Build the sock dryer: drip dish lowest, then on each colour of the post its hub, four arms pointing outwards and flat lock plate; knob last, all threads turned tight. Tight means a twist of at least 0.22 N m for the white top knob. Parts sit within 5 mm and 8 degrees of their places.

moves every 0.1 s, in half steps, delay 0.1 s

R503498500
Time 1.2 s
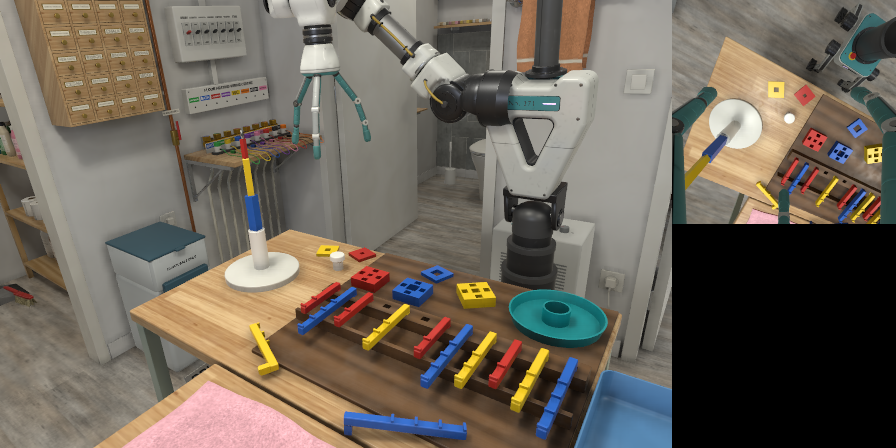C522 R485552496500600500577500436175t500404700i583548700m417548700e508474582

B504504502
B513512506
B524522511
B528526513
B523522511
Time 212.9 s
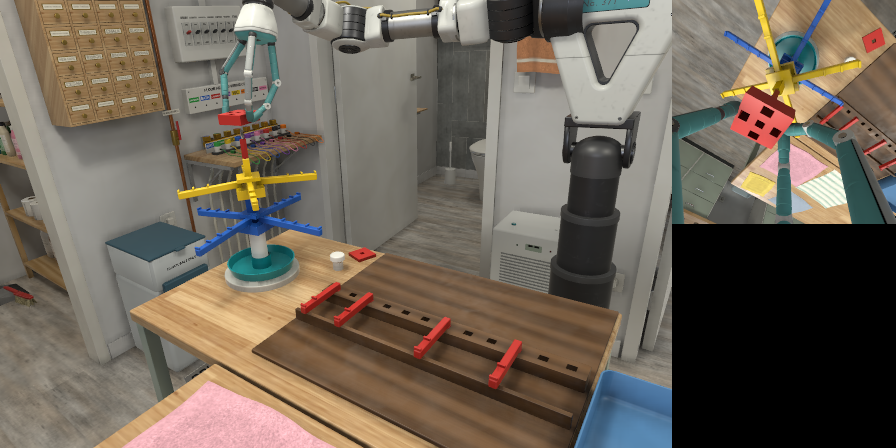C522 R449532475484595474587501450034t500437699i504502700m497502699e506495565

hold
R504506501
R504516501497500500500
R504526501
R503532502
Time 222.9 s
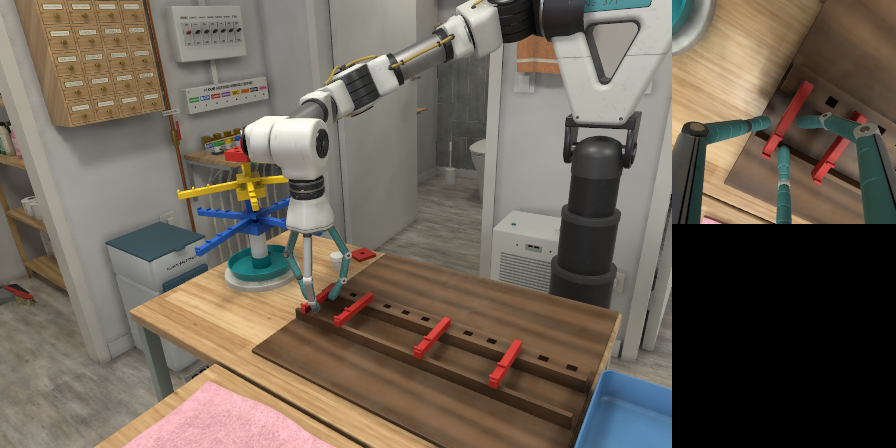C522 R478611430500600501579501439037t500475699i521512699m478512699e503527515

Rt500504500i496498500m503498500
Rt500504500i496498500m503498500
Rt500504500i496498500m503498500
Rt500504500i496497500m503498500
Rt500504500i496497500m503499500
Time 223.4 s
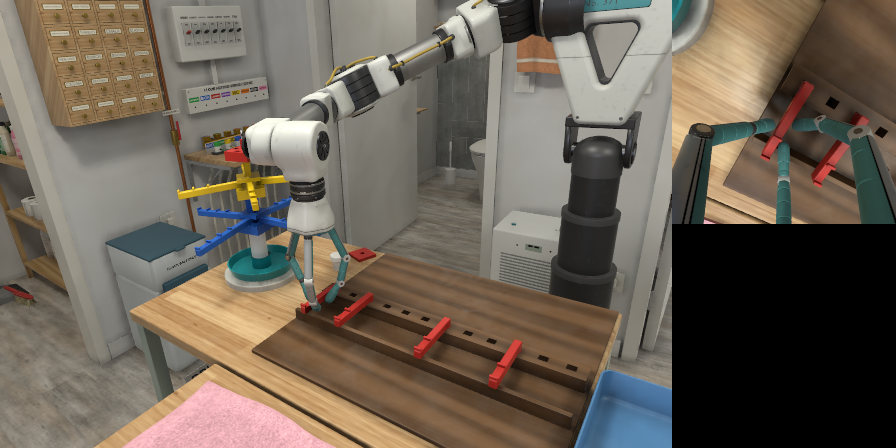C522 R478611430500600501579501439023t500482699i514509699m483509699e503527515

Rt500504500i496497500m503499500
Rt500504500i496498500m503499500
Rt500499500i501500500m503498501
Ri501500500m503498501
Rm504497500
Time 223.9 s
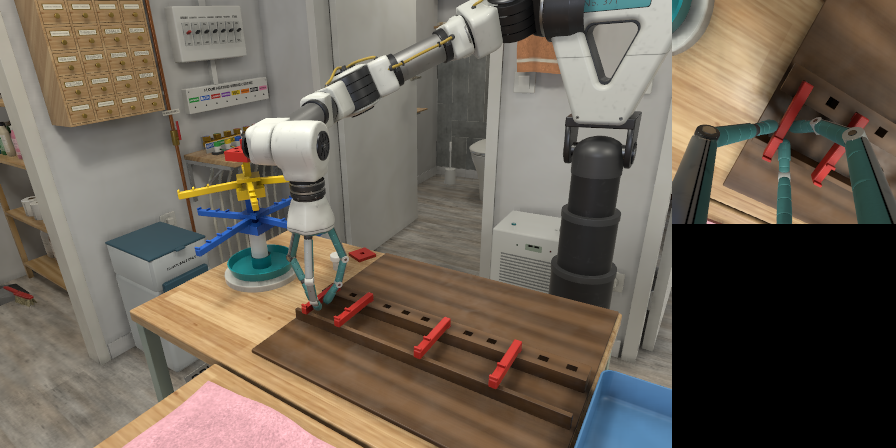C522 R478611430500600501579501439017t500484700i512507700m487508700e503527515

Rm505497500
Rm505497500
Rt500502499i498499499m502499499
Rt500512496i486492494m512492494
Rt500522492i474485488m523485487
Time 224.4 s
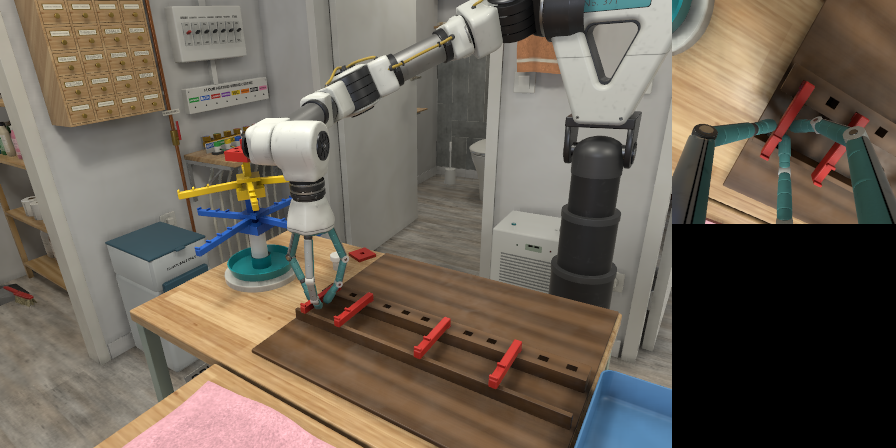C522 R478611430500600501579501439011t500484699i509506698m493506699e503527515

Rt500528489i470481484m530480483
R504494501t500527489i476482487m526480484
R503480500t500527489
R502460501m525479485
R502430501499498502500t500526490i478481487
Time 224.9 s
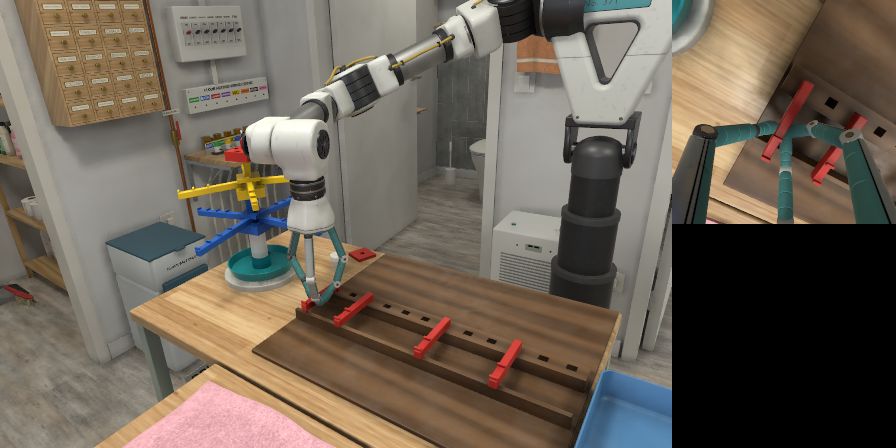C522 R478610430500600501579501439005t500486698i504505697m496505698e503527515

R502406501
R493378505500496500500m524478485
R484360510500494500500
R463354522500492500500i478480487m523477485
R447356532500490500500
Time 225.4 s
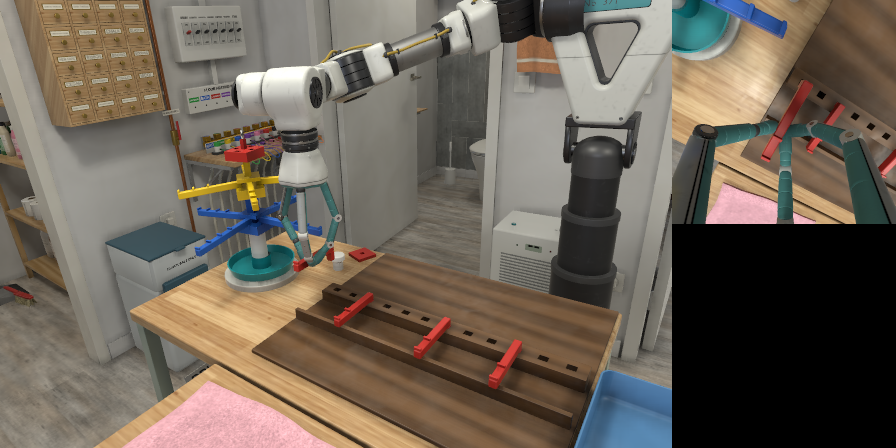C522 R475584432499600500581501442005t500486698i504505697m496504698e500517518

R435362541500490500500
R428364543499492502500t500527489i480480488m522477485
R428366543500492503500
R427364544500492503500
R424366545502490501500
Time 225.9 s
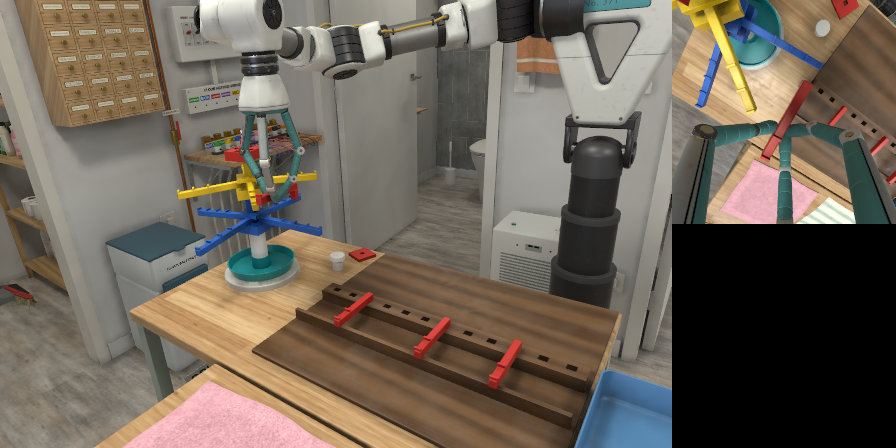C522 R461558440499600500585501447005t500485698i504504697m496504698e497507520

R421374545500492503500
R411400552500492503500i481479488m521476485
R402432560500492503500
R408468565500492503500
R426494562500494503500i482480489m520476486
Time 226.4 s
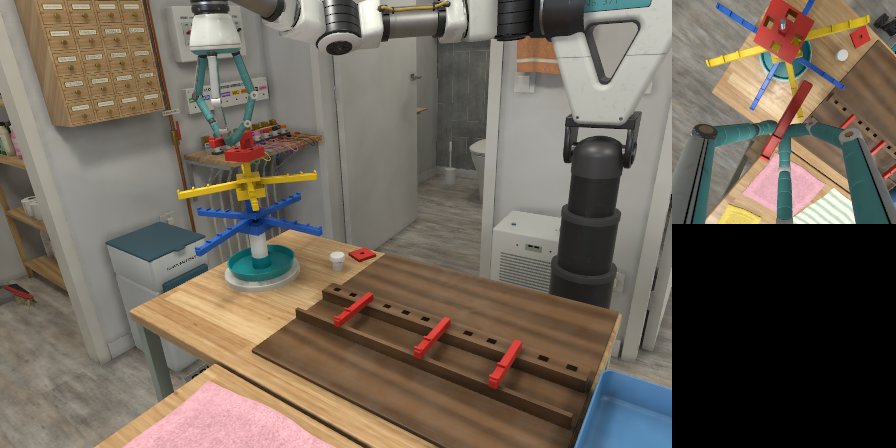C522 R439536452499600499588501453005t500485698i504504697m496503697e497491517

R461512553
R491516544i483480489
R506514528
hold
R508500503i484480489m519476486
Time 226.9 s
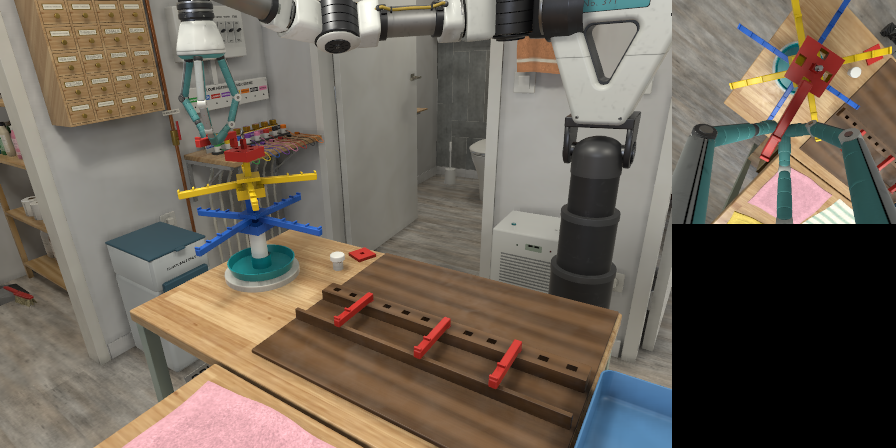C522 R434539460497600499589502454005t500485698i504503697m496503698e496492522

R506498499
Ri485479490
hold
Rt500529488i486480490m518475487
R506492499
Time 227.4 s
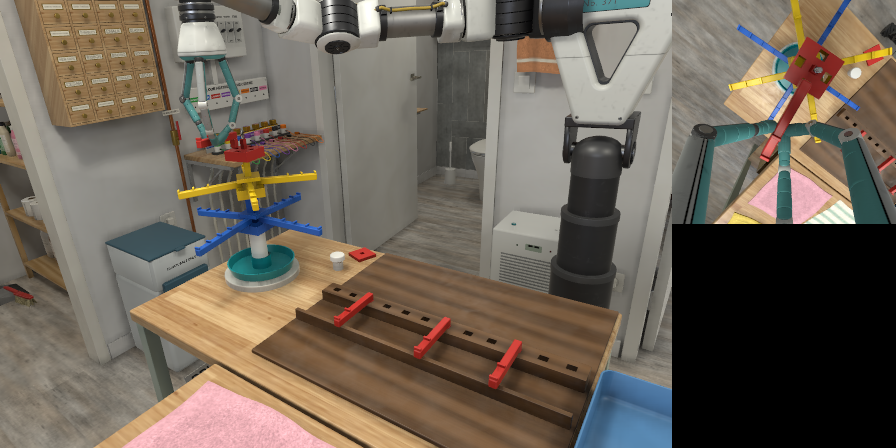C522 R434540460497600499589502454005t500484698i505503697m496503697e496493523

R506484499
R504482501
R504486501i487480491m517475487
hold
hold
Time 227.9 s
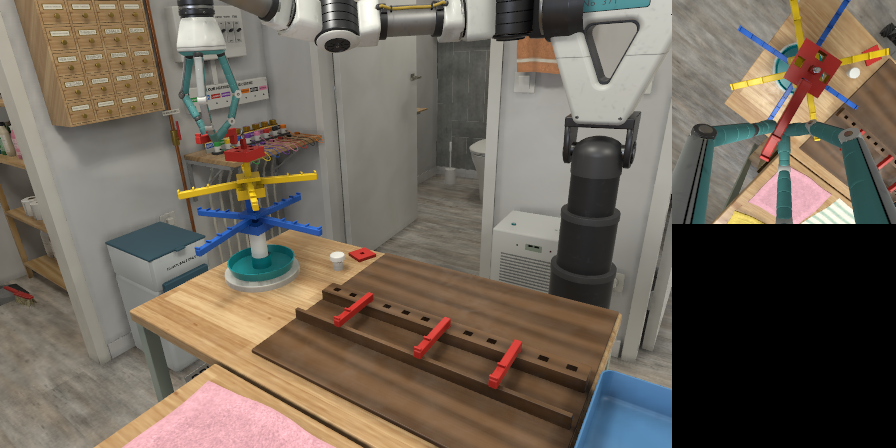C522 R434538460497600500589502454005t500484698i505503697m496503698e496492522

hold
Ri488479491m516475488
hold
hold
R506496499
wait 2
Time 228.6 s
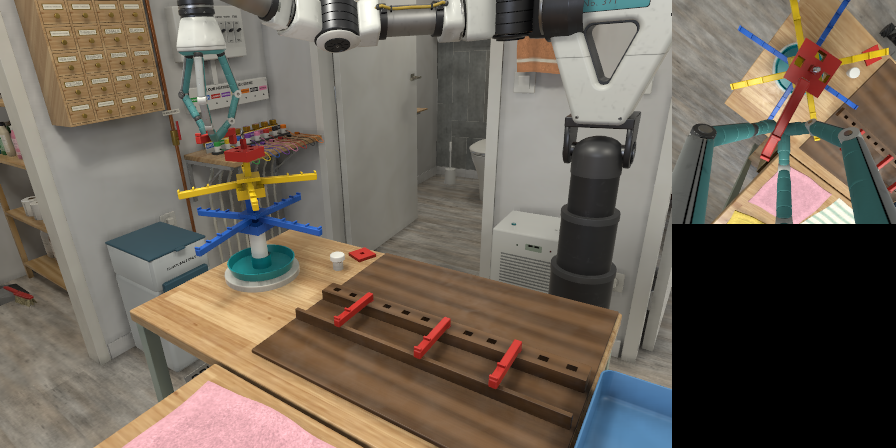C522 R434538460497600500589502454005t500484698i505502697m497502698e496492522

hold
R504498501e500494497
Re500488500
Re500484503
Re500482503
R506498502i488479491m515476488e500482503
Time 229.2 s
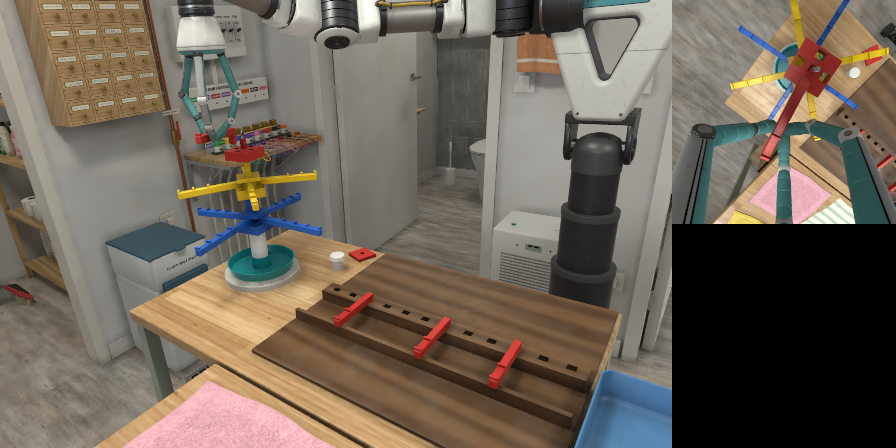C522 R434537460497600500589502454005t500483698i506502697m497502698e496489523

Re500480503
Re500476503
Re500472503
R504496501e500474500
R504496501
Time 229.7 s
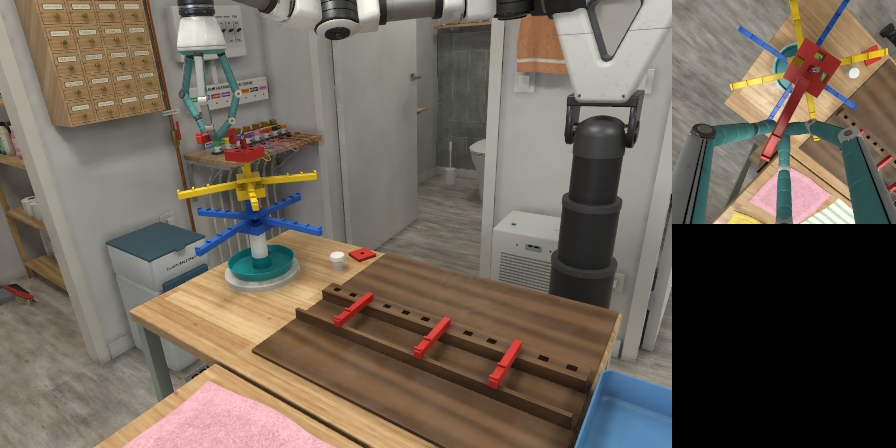C522 R434538460497600500589502454005t500483698i506502697m497502698e496485525

hold
hold
hold
hold
R498488486508500499500
R494482475517500501500
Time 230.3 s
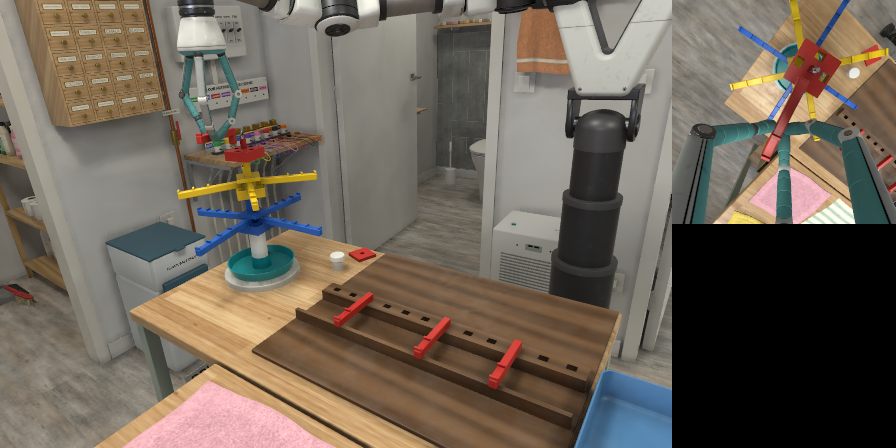C522 R434538460497600500589502454005t500483698i506502697m497502698e497483525

R495486473520500500500t500531487
R501496486517502501500
R510510510510502500500
R516516525
R514514524502500501500
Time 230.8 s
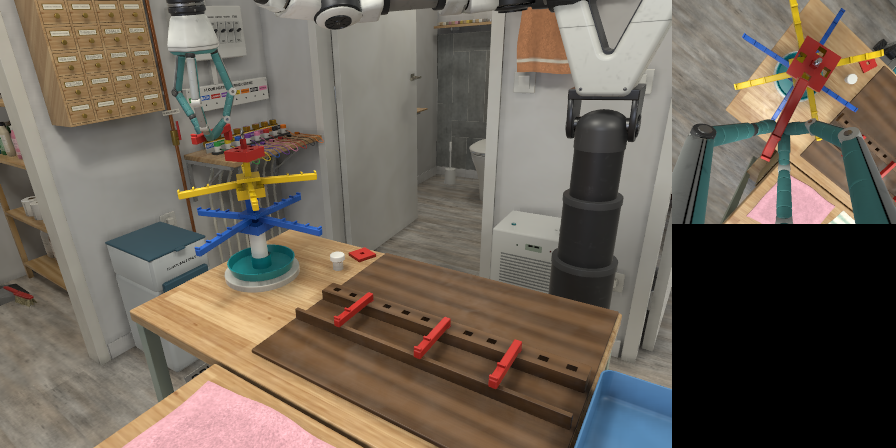C522 R434537458498599511588507454005t500483698i506502697m497502698e497481516

hold
R506498502
hold
hold
R504496501496504499500
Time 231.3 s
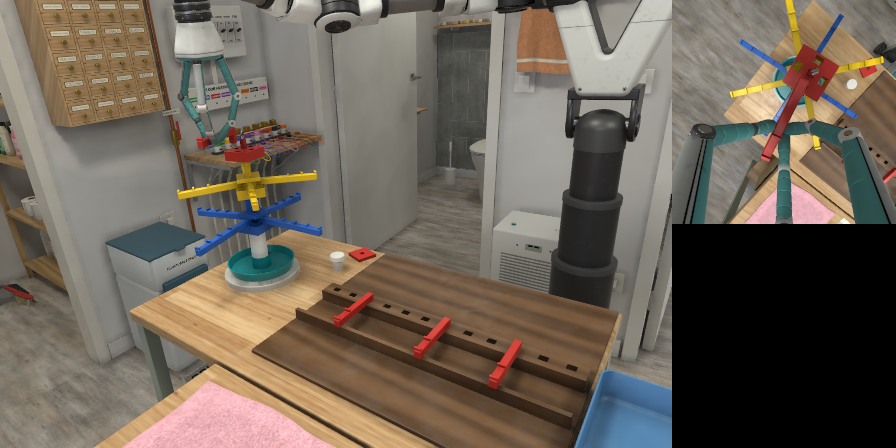C522 R434539460497599511588507454005t500483698i506502697m497502698e497482518

R504498501491508498500
R504500501488512499500
R506500502490512500500
R506500499493508499500
hold
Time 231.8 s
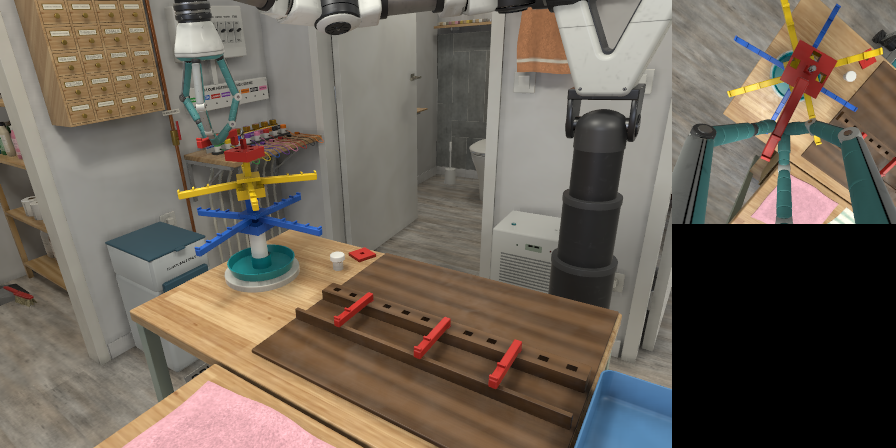C522 R435539460499600506586504449005t500483698i506502697m497502698e497483520

hold
R504496501
Rm514477488
hold
hold
R506496499507500501500
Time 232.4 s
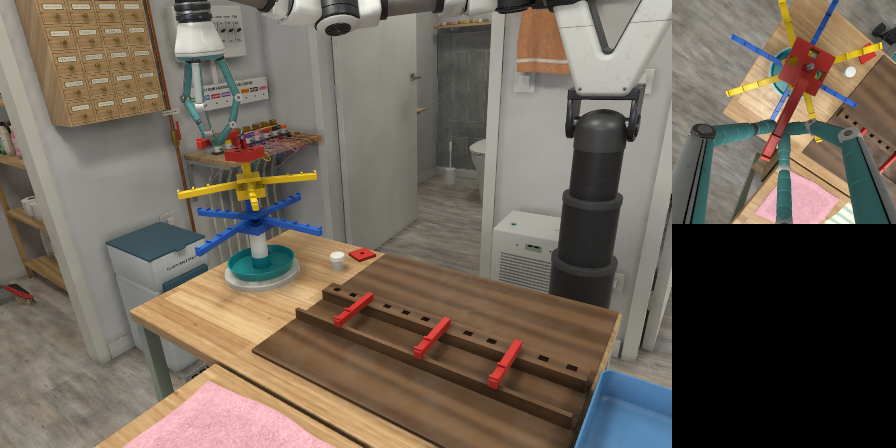C522 R435539460499600504585503447005t500484698i506502697m497502698e497483521

R504494498513500500500
R504494495516498500500
R504492495516498500500
hold
R504494501507500501500
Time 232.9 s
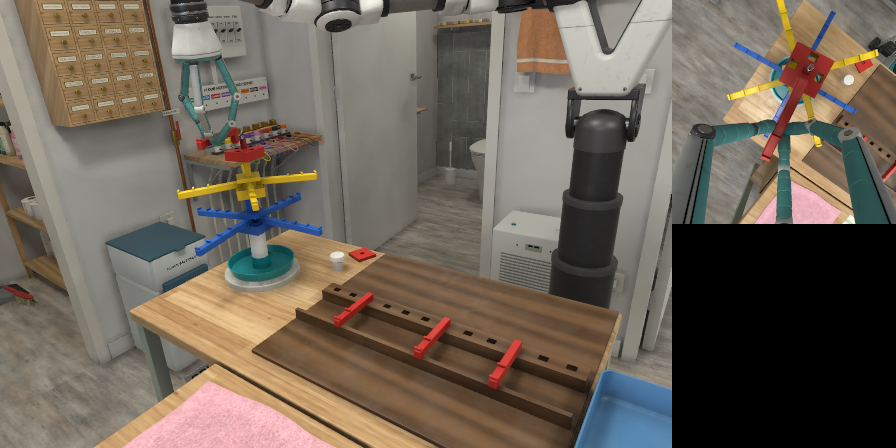C522 R434539460500599514585508448005t500484698i506502697m497502698e497481514

R505496504
hold
R504496501500500500500
hold
R504498501497500500500
R506500502493500502500
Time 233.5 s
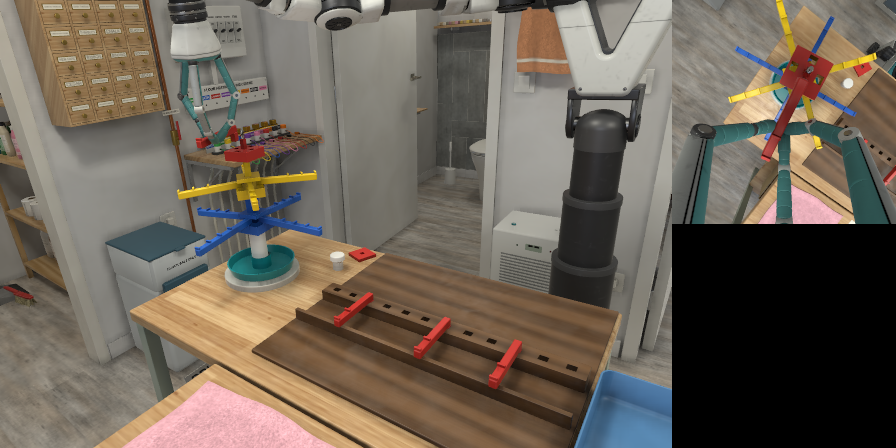C522 R434539460500599515585508448005t500484698i506502697m497502698e497480513

R506500502488502503500t500532486m513477489
R506500505483502502500
R506500505483502502500
hold
R504498501494500501500
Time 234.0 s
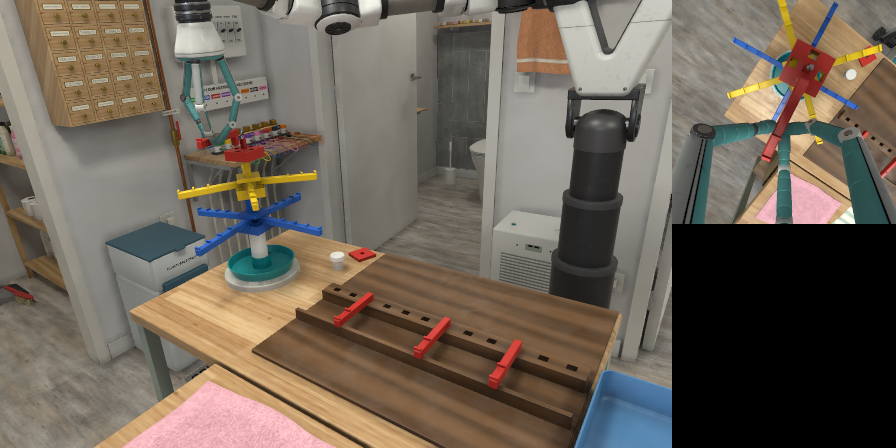C522 R435540460498600505585504447005t500484698i506502697m497502698e497483521

hold
hold
hold
R504498501507500498500
R504498498512500494500
R504498498512500494500
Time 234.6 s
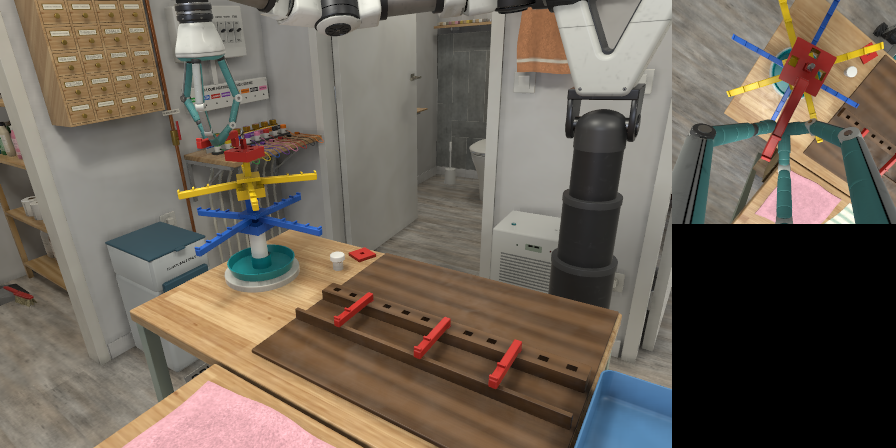C522 R434540460499600505585504447005t500484698i506502697m497502698e497483521

R505500497
hold
R505500504
R503502502
R503506500
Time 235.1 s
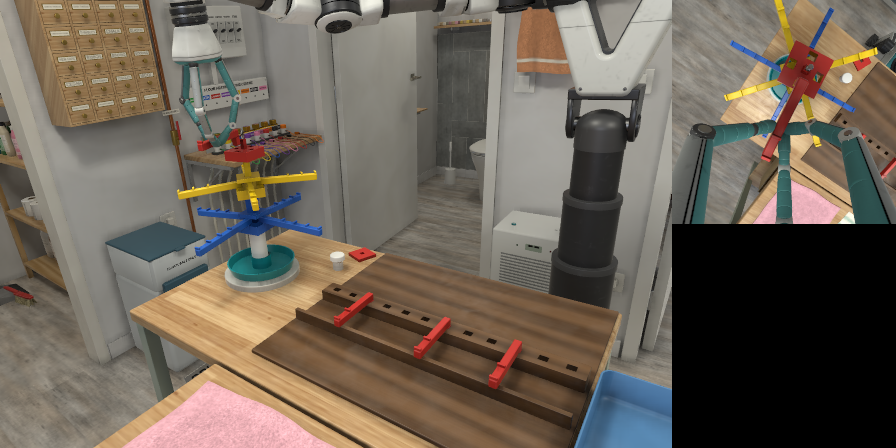C522 R435540460501599511585504447005t500484698i506502697m497502698e497482516

R506510499
R506512499
R506516502
R506518502
R504518501
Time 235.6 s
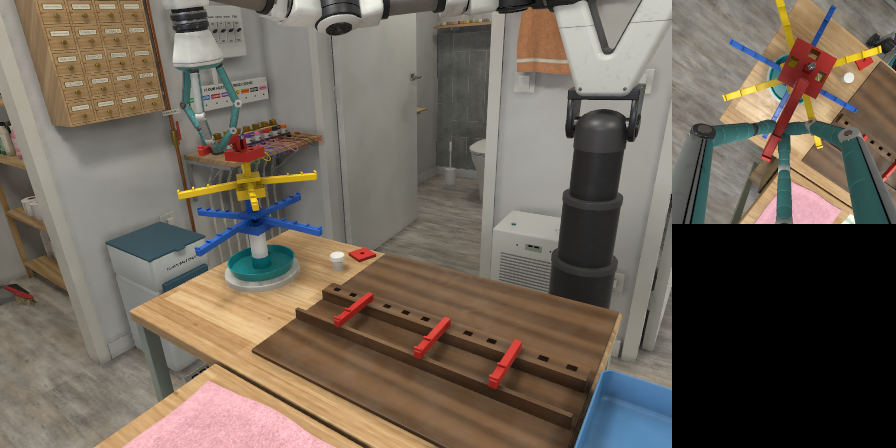C522 R435543460501599511585505447005t500484698i506502697m497502698e497484516

R504516501
hold
hold
hold
hold
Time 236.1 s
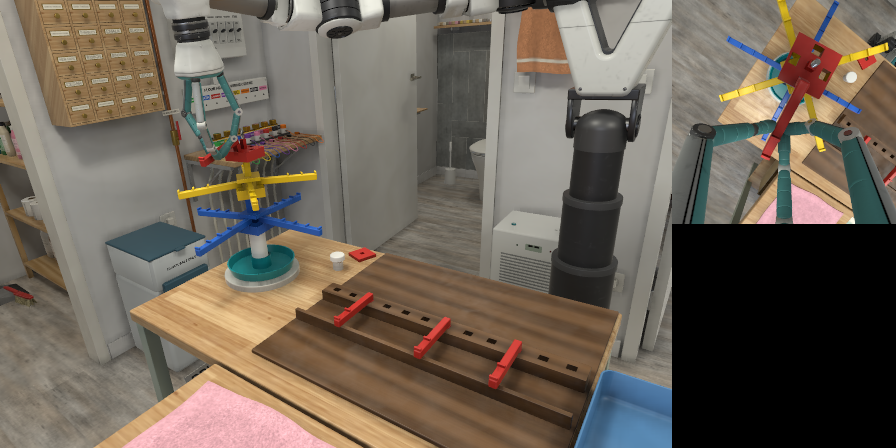C522 R434546460501599511585505447005t500484698i505502697m497502698e497485516

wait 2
R506484502
R506468502
R506456502
R506456502
R504468501
hold
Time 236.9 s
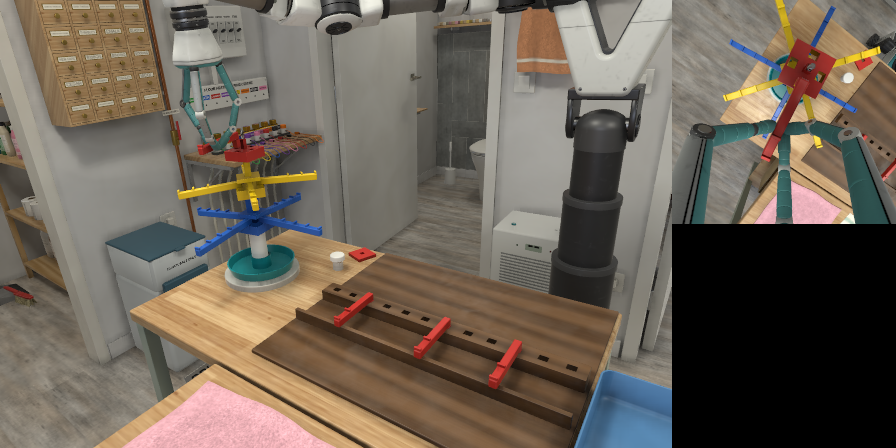C522 R435541460501599510585505447005t500484698i506502697m497502698e497482516

hold
hold
hold
R506498502500498503500
R506500502501498506500
R506502502
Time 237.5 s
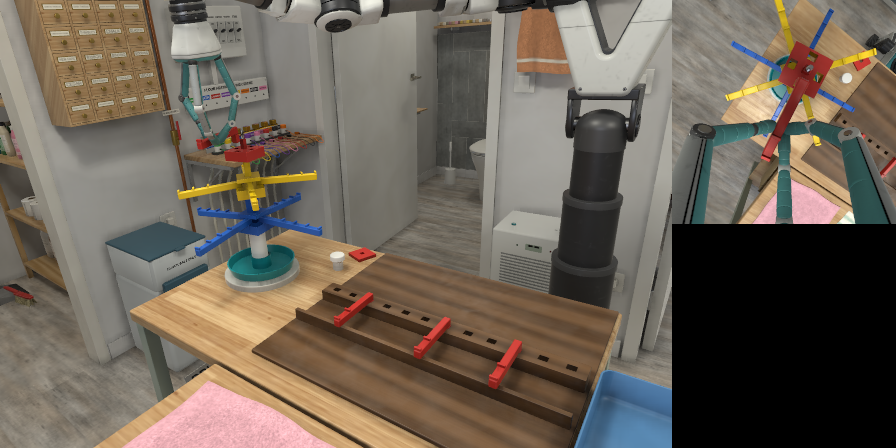C522 R435539460501599511585505448005t500484698i506502697m497502698e497482517

R506502502
R504504501
R504508501
R504510501
R506514502
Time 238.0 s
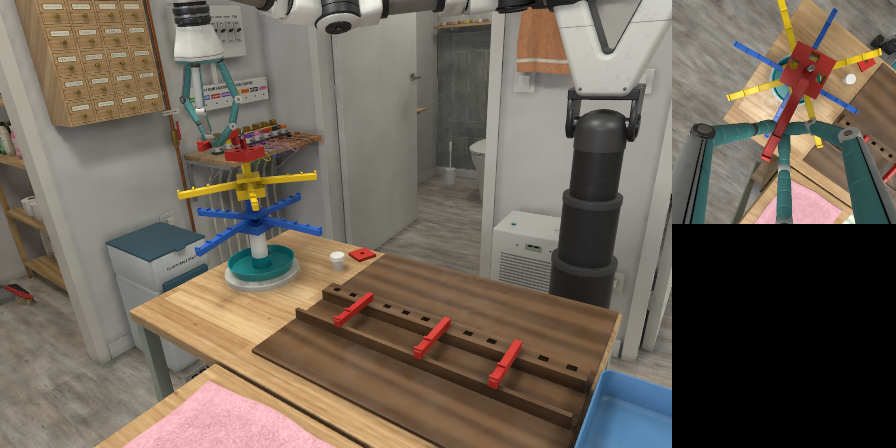C522 R434541460499599511585507448005t500484698i506502697m497502698e497482517

R506516502
R506518502
R504516501
R504516501
hold
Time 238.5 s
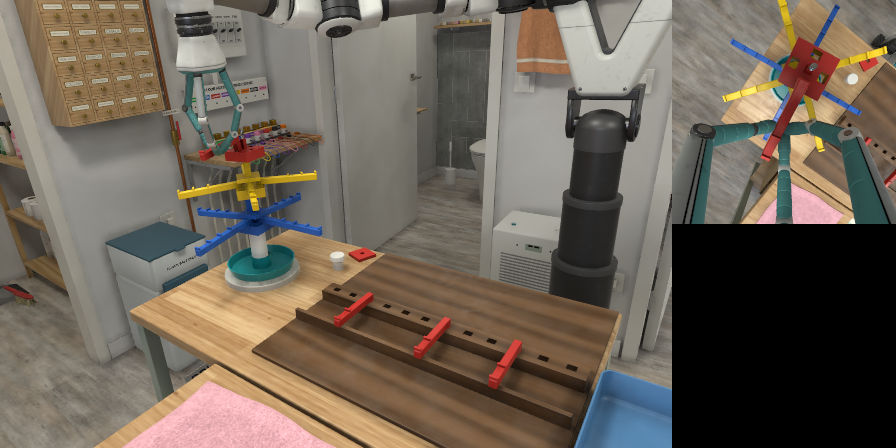C522 R435545460499599511585507448005t500484698i506502697m497502698e497484518

hold
hold
hold
R504498501
hold
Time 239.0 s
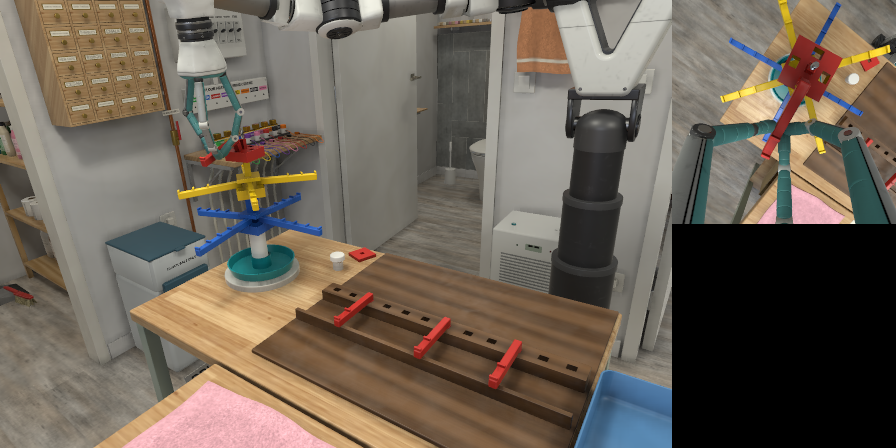C522 R435546460499599511585507448005t500484698i505502697m497503698e497485518

hold
R504484501
R504468501
R504456501
R504456501
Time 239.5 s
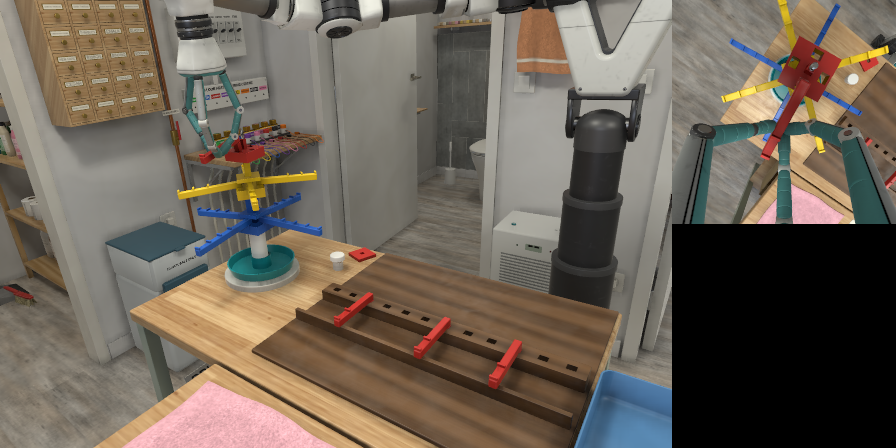C522 R435544460499599511585507448005t500484698i506502697m497502698e497484518

R504468501
hold
hold
hold
R504496501490502503500
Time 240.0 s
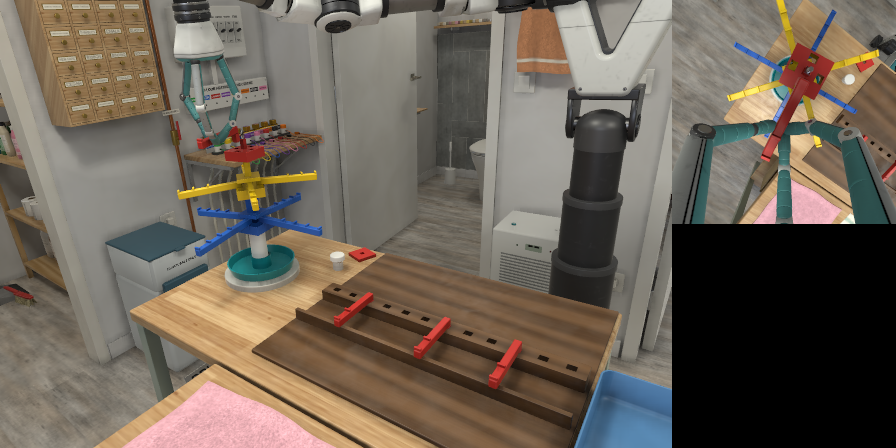C522 R435539461499599511585507448005t500484698i506502697m497502698e497482517

R505496504482502504500
R505502507482502504500
R505510507
R504512501496500499500
R504512495
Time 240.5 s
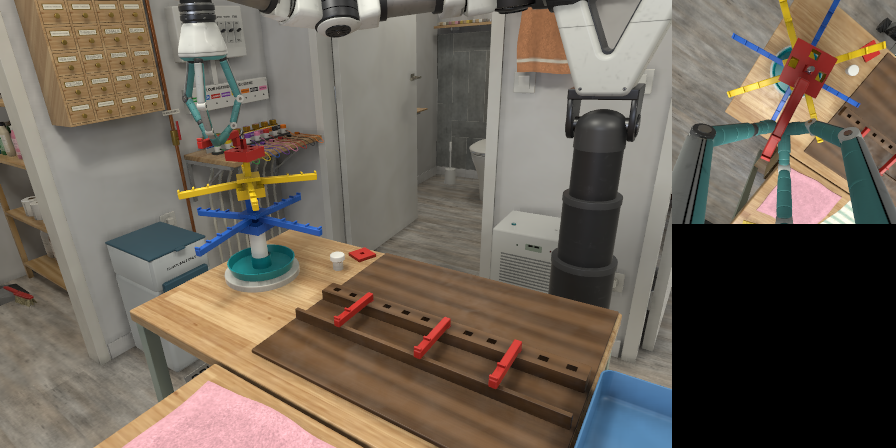C522 R435540461497600502585503447005t500484698i506502697m497502698e497484524

R504510498
R506512502
R505516504
R506518502
R504518501
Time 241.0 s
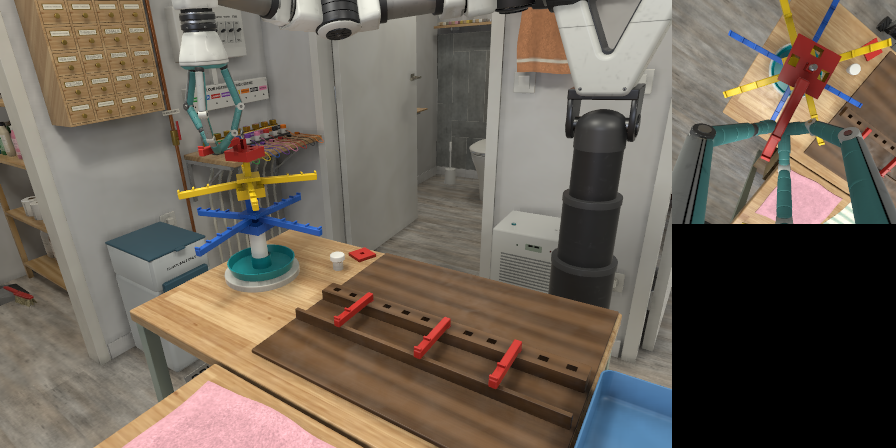C522 R435544460498600502585503447005t500484698i506502697m497502698e497485524

R504516501
R504510501
hold
hold
hold
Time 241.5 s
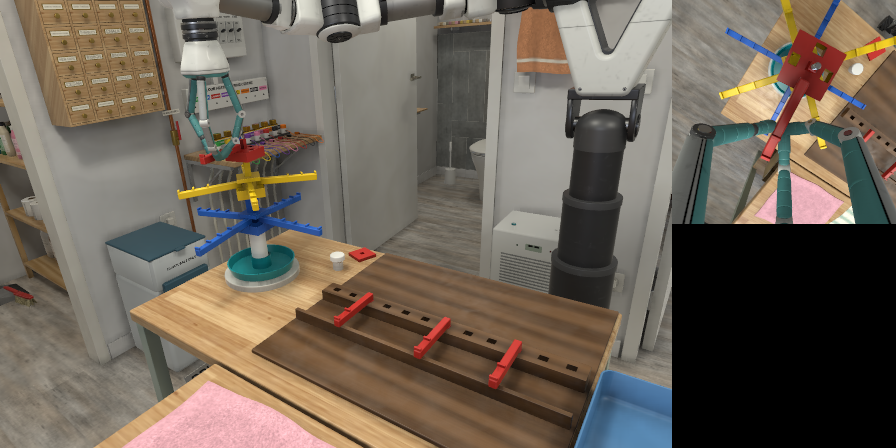C522 R435547460498600502585503447005t500484698i506502697m497502698e497487525

R504496501t500525490i489488494m510482492
R504494501t500509497i497495498m503494498
Rt500499500i501500500m499500500
Rt500499500m499500500
Rt500499500i502500500m498501500
Rt500499500i502501500m498501500
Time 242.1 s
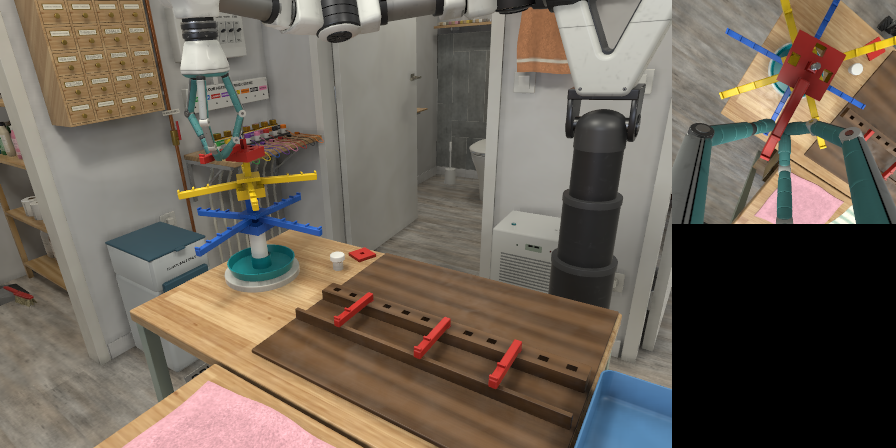C522 R435547460498600502585503447009t500481698i507503697m495504698e497487525

Rt500495500i508504500m493503500
Rt500486500i517510501m482509500
Rt500484501i518511502m480511501
Rt500491501
Rt500499501
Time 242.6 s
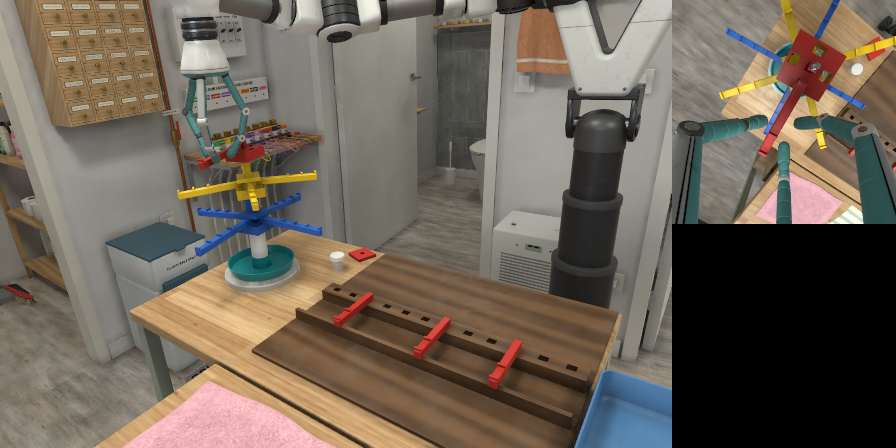C522 R435547460498600502585503447041t500468699i522512699m480512698e497487525

R504488501t500503500
R504470501t500503500
R506448499
R511432496500502500500
R527436485501502498500
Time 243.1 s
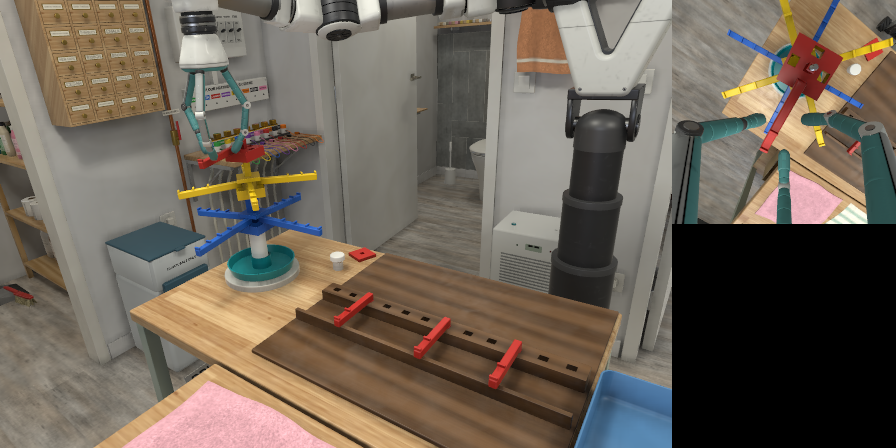C522 R435543460498600502585503447050t500468700i527515699m473516699e497485525

R549456470504502498500
R577482451504502498500
R603502433505504497500
R616528423504504495500
R616560426505504494500
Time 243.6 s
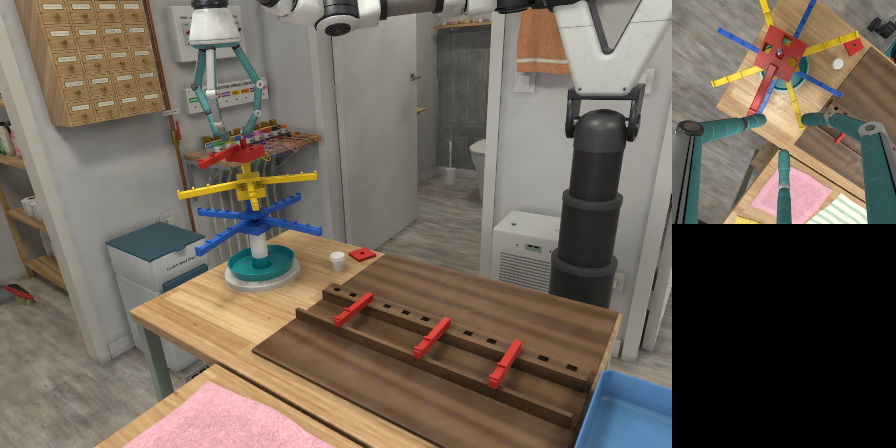C522 R448536452499600504583503445050t500468700i527515699m473516699e497485521

R603590433505504494500
R591612442505504494500
R582622447504504495500
R580628451504504495500
R577628451504504495500
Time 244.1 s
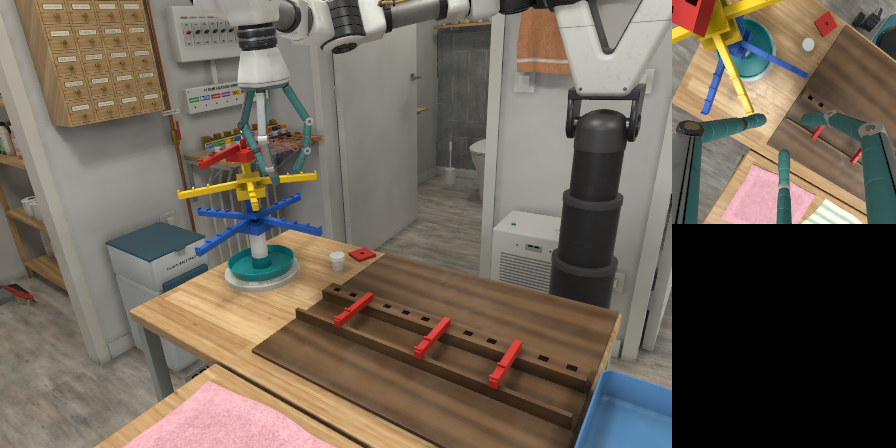C522 R467554439503600508582502443050t500468700i527515699m473516699e498494516

R578630449504504495500
R577628451504504495500
R578628452504504495500
R575622452504504495500
R570616456
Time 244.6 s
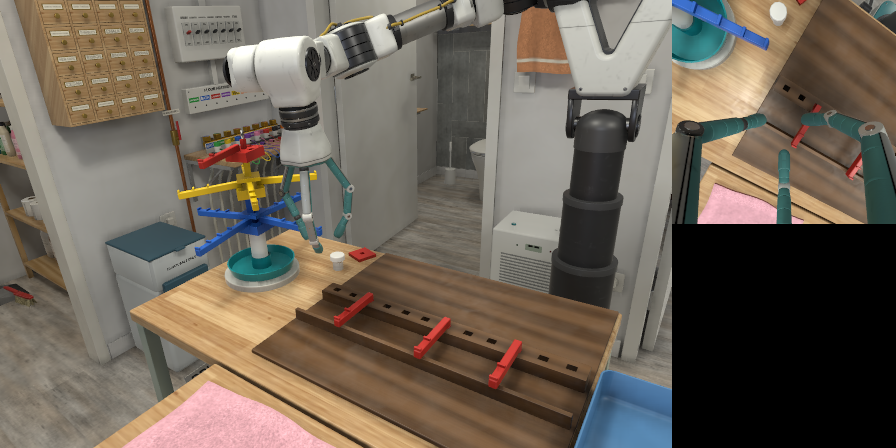C522 R483582429507599511580501441050t500468700i527515699m473516699e502507507

R560596463502502497500
R545572472500502497500
R530544485
R516520492
hold
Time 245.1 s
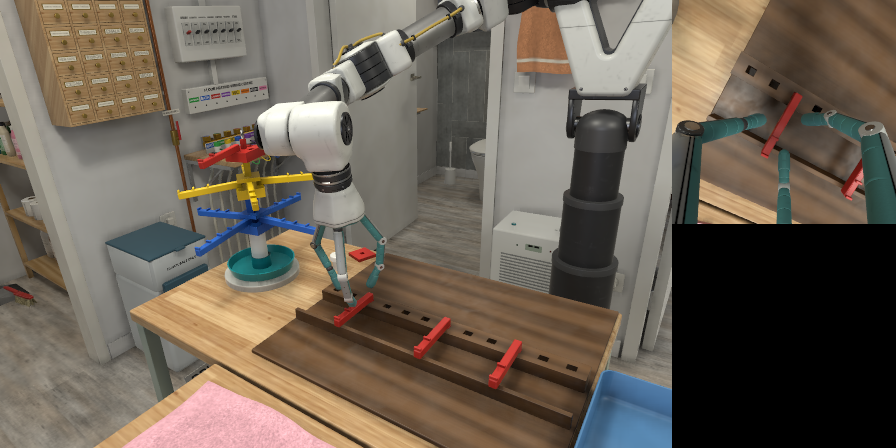C522 R495602421510599513579500439050t500468700i527515699m473516699e508516498

R503498500500500500500
hold
hold
hold
hold
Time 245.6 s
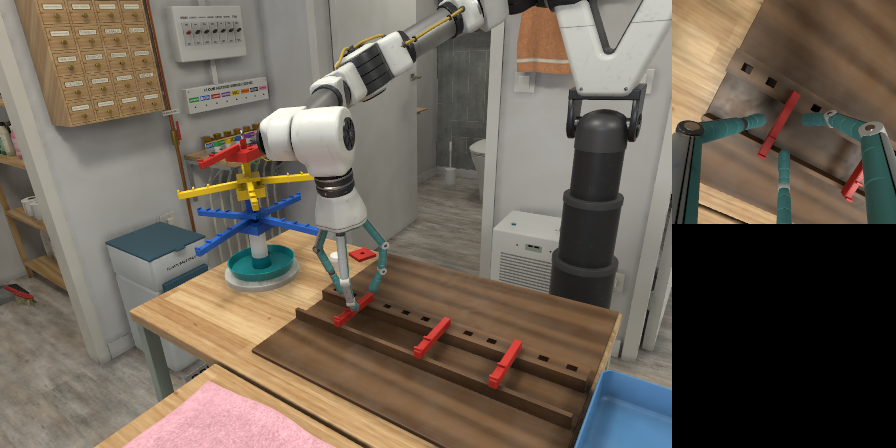C522 R495603421510599512579500439050t500468700i527515699m473516699e508517498

hold
R502498501
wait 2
R505514504t500505500i496498500m504498500
R505530507502500501500
R507542508t500505500i496498500
R506538505t500505500i496498500m503498500
R506524502500500500500t500505500i496498500m503498500
